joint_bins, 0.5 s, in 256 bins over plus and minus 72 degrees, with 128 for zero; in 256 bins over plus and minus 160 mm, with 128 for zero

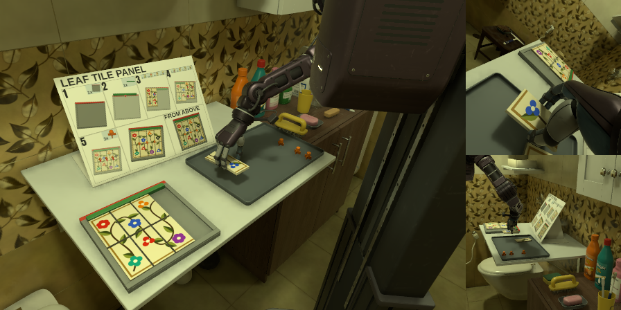R joints -34 54 -9 115 -118 35 143, 257 -241 65, -1 0 -100, 66 75 0, 45, tips 13 11 105, 20 68 105, 5 68 105, -9 35 47, -18 35 43. Torso joints 927. Base. Camera 229 502 577, 3 -83 -55, -100 -7 5

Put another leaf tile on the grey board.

165 88 111 125 88 164 148 96 128 128 128 128 128 128 128 128 128 128 128 128 128 128 128 128 128 128 128
